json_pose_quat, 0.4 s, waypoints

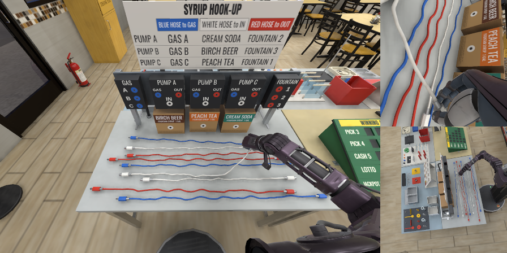R 458 -355 78, 24 -48 -84, 69 69 -20, 10, tips 12 27 104, 20 48 105, 6 51 105, -8 34 48, -18 35 43. Base. Head -9 49. Camera 127 -15 660, 65 -10 -75, -15 -99 0
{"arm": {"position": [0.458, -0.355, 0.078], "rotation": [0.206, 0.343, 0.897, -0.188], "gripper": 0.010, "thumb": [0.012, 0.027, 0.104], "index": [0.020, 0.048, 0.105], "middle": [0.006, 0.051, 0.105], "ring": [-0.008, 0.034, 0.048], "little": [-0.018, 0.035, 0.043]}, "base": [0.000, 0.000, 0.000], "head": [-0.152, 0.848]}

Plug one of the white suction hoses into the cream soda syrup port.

{"arm": {"position": [0.523, -0.332, 0.070], "rotation": [0.193, 0.107, 0.952, -0.213], "gripper": 0.000, "thumb": [0.014, 0.043, 0.099], "index": [0.018, 0.040, 0.102], "middle": [0.005, 0.043, 0.102], "little": [-0.018, 0.034, 0.044]}, "head": [-0.152, 0.847]}
